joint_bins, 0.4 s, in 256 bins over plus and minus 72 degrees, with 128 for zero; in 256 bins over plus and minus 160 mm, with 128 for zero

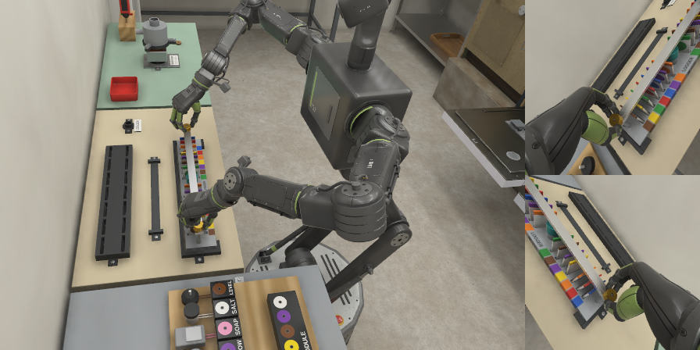R joints 110 71 -126 125 -124 44 -130, 437 -253 95, 1 0 -100, 94 33 1, 18, tips 15 31 123, 24 63 124, 6 66 124, -10 40 61, -21 39 55. L joints 109 53 -126 117 -120 38 -129, 473 173 97, 1 0 -100, -87 49 -1, 19, tips 16 -31 123, 24 -65 125, 6 -65 124, -10 -40 61, -21 -40 56. Torso joints 442. Base. Camera 594 897 947, -27 -69 -67, -96 28 9

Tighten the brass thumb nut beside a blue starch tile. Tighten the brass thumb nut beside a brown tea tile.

119 117 137 135 109 164 189 8 128 128 128 128 129 129 128 128 128 128 128 126 127 129 126 127 128 128 128 128 128 128 11 127 132 131 128 125 129 128 126 130 128 127 125 128 127 125 128 128 128 128
